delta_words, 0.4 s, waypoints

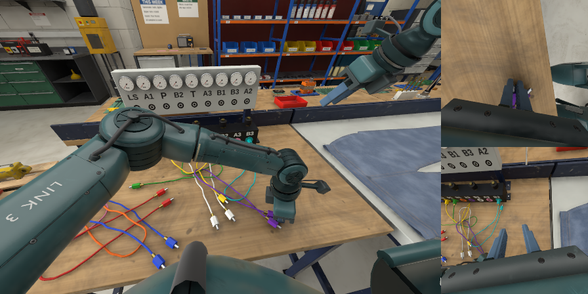R 304 156 395, -21 85 49, 92 0 39, 32. L 182 440 210, 17 98 -6, -31 0 -95, 8. Base. Camera 455, 0 63 77, 100 0 0

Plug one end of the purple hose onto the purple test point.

R right 0 L left 1 up 2 near 1 tipaway 0 close 8 B500500500
